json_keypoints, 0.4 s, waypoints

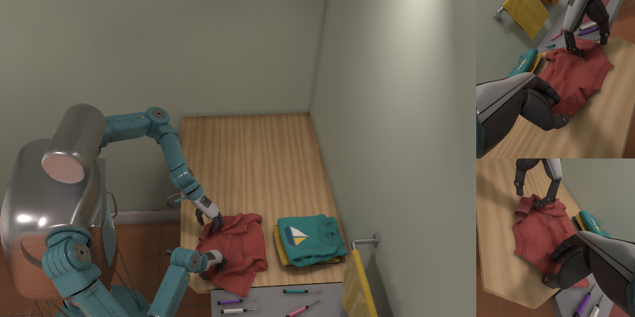R 464 -108 794, -1 0 -100, 85 53 0, 41, tips 15 19 125, 21 75 126, 4 75 126. L 475 74 811, -1 0 -100, -84 55 1, 35, tips 15 -22 124, 21 -71 126, 4 -72 125. Base. Camera 409 -994 2220, 11 70 -71, 99 -14 2
{"right": {"points": [465.1, -108.9, 913.9, 438.8, -124.7, 794.0, 490.2, -92.2, 793.9], "thumb": [14.9, 18.8, 124.7], "index": [21.2, 74.7, 125.7], "middle": [4.1, 74.6, 125.6]}, "left": {"points": [475.6, 73.1, 931.1, 452.0, 88.5, 811.3, 497.7, 58.6, 810.9], "thumb": [15.2, -21.9, 124.0], "index": [20.8, -71.4, 125.5], "middle": [3.7, -71.6, 125.2]}, "base": [0.0, 0.0, 0.000]}

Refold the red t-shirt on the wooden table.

{"right": {"points": [465.0, -108.6, 909.6, 438.8, -124.4, 789.6, 490.2, -91.9, 789.5], "thumb": [15.6, 19.2, 124.7], "index": [21.2, 74.1, 125.7], "middle": [4.1, 75.3, 125.7]}, "left": {"points": [475.6, 73.1, 925.9, 451.9, 88.6, 806.1, 497.9, 58.5, 805.7], "thumb": [15.4, -22.1, 124.2], "index": [20.8, -70.8, 125.5], "middle": [3.7, -71.5, 125.3]}, "base": [0.3, 0.0, 0.000]}
